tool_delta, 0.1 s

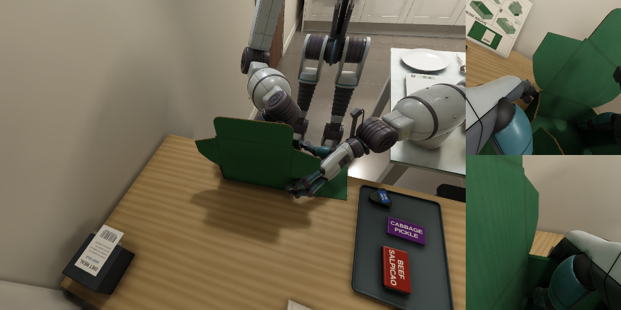R -89 627 436, -30 83 -47, -94 -19 28, 21, tips 26 42 152, 29 84 154, 6 83 153. L 117 615 411, -86 40 31, 33 0 94, 119, tips 21 31 141, 30 -147 142, 6 -147 143. Base. Camera 1500, -10 79 60, 99 13 0

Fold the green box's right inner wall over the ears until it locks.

R500500500501500500483t501518494i500486496m500494499 L499500500t500500501i500500500m500500500 B500500500
